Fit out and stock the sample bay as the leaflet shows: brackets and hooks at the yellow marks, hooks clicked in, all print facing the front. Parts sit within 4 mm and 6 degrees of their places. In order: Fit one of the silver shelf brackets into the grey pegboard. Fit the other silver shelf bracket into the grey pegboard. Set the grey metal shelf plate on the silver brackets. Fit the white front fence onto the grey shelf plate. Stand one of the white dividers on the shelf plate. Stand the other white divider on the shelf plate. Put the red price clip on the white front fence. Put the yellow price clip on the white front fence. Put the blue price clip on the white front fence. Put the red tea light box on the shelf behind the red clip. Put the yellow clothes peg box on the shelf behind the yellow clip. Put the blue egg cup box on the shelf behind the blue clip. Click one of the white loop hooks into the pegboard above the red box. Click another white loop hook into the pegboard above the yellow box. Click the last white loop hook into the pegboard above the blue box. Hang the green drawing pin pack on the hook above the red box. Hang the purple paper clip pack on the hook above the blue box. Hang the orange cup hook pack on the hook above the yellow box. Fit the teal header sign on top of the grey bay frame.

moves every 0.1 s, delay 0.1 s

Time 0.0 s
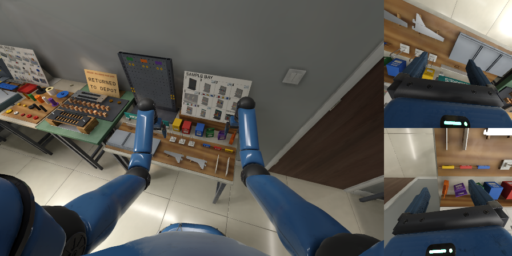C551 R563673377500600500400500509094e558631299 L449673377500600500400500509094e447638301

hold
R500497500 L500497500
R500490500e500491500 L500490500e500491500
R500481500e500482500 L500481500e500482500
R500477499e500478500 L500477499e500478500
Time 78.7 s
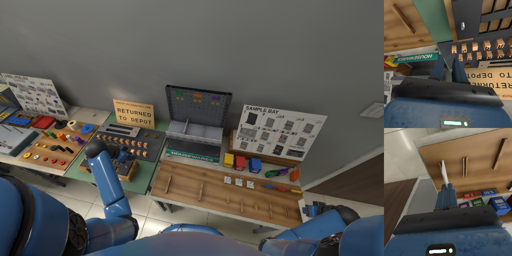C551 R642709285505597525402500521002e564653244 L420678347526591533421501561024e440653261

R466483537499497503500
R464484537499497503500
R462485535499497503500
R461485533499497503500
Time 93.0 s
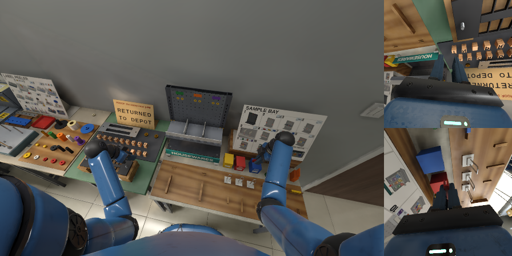C551 R590692345478598500482496402009e569646273 L420678347526591533421501561024e440653261

R457477524503498500500
R457477523503499500500
R457477522503499500500
R456477522504498500500
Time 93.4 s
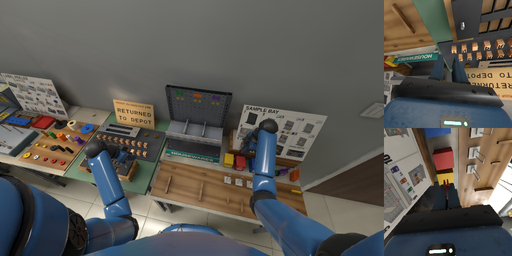C551 R571682356479598503484500401009e564644279 L420678347526591533421501561024e440653261

R456477521504498501500
R455478520504498501500
R454478520504499501500
R454479519504499501500
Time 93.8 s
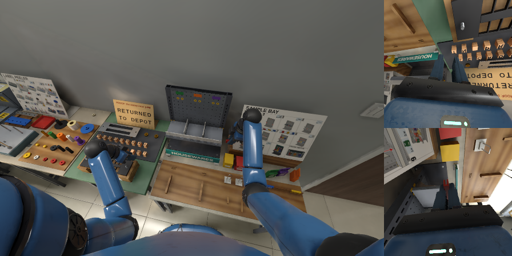C551 R551672365479597508487505401009e557641286 L420678347526591533421501561024e440653261

R453480517503499502500
R452482516503499502500
R451484516503500502500
R449488516
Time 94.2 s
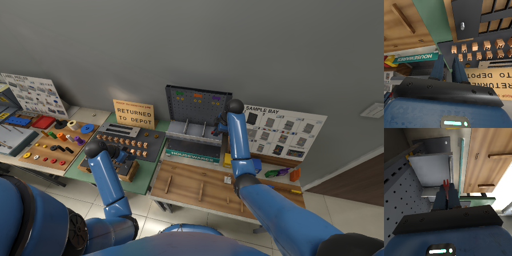C551 R531663374477597512488510401009e550637293 L420678347526591533421501561024e440653261

R448492515501500502500
R448497513500501502500
R449503511499502501500
R449509509497503500500
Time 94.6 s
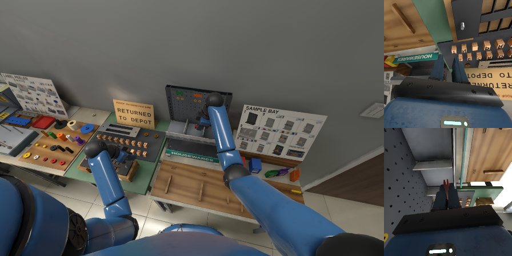C551 R508660381475596514487511401009e540630299 L420678347526591533421501561024e440653261

R450514507496503500500
R453519503496503499500
R457522499496504498500
R468519496497503498500
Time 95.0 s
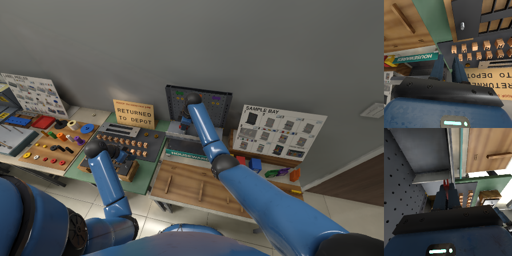C551 R486666384477597509483505402009e528621305 L420678347526591533421501561024e440653261

R481513496498502498500
R490508497
R494504497499500500500
R497503498499500500500
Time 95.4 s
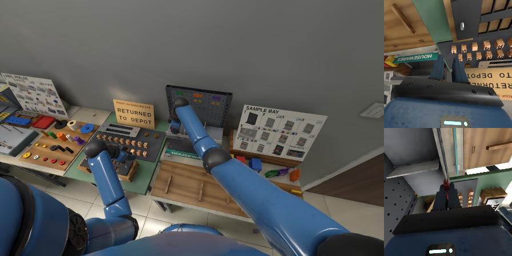C551 R475672383480598506479502402009e522615307 L420678347526591533421501561024e441653261

R498501500
R498501500
hold
hold
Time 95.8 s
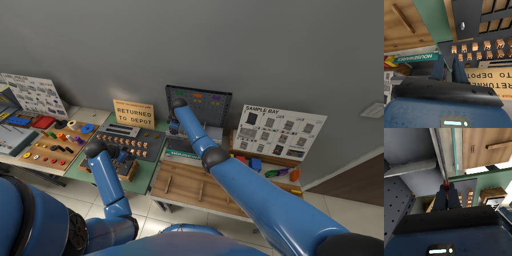C551 R474673382480598505479501402009e521614307 L420678347526591533421501561024e440653261

hold
hold
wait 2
R500500501
R500502503499501500500
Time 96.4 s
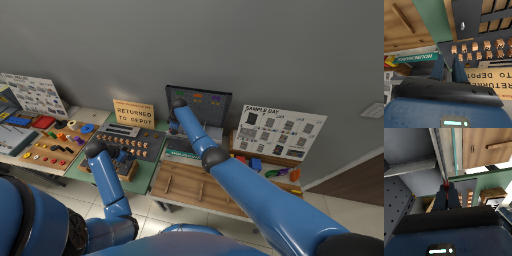C551 R474674382480598505479501402009e521614307 L420678347526591533421501561024e440653261

R500503504
R501503504500501499500
R501503502
R500505500
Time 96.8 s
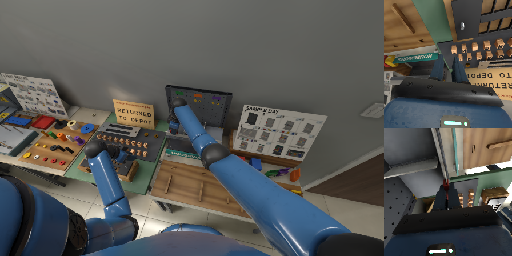C551 R474675384480598505478500402009e520611309 L420678347526591533421501561024e440653261

R500506499
R500505499
R500505500
R500505500
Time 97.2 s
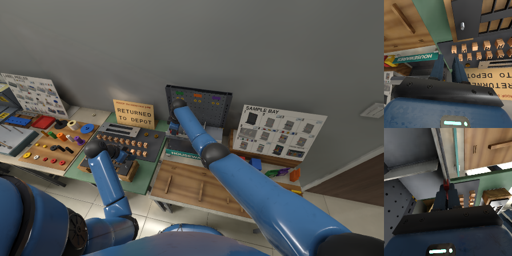C551 R474677384481598505478500402009e520610310 L420678347526591533421501561024e440653261

R500505500
R500505500
R500504500
hold
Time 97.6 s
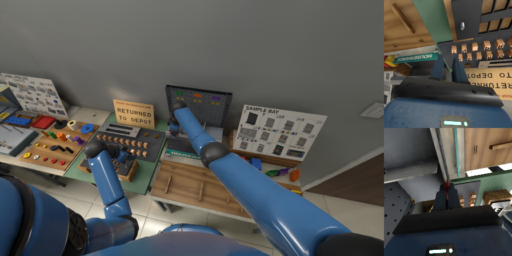C551 R474679384481598505478500402009e520610310 L420678347526591533421501561024e440653261

hold
R500500500500500500518
hold
hold
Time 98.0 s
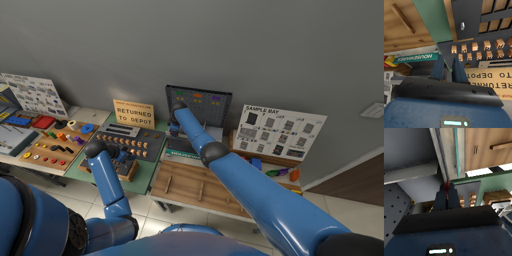C551 R474680384481598505478501402009e520609310 L420678347526591533421501561024e440653261

hold
hold
hold
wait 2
R500487500
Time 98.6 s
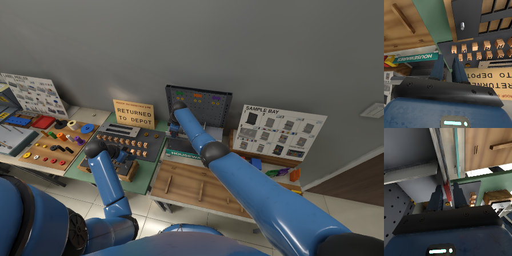C551 R474680384481598505478500402027e520609310 L420678347526591533421501561024e440653261

R502474500
R513470501501500500500
R526473501502500500500
R540482500502499500500
